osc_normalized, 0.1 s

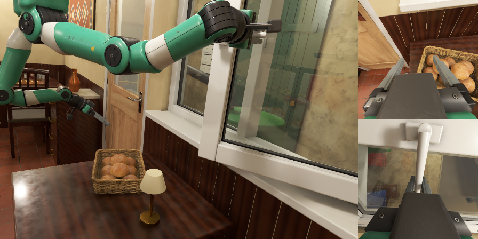R 464 -573 718, 93 37 0, 0 0 100, 17. L 309 200 253, 80 0 -60, 0 -100 0, 80. Base. Camera -100 -1058 665, 55 79 -27, 83 -54 11

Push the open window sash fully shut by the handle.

[0.073, 0.036, 0.000, 0.000, 0.000, -0.042, 0.99, 0.000, 0.000, 0.000, 0.000, 0.000, 0.000, -1.00, -0.002, -0.001, -0.001]
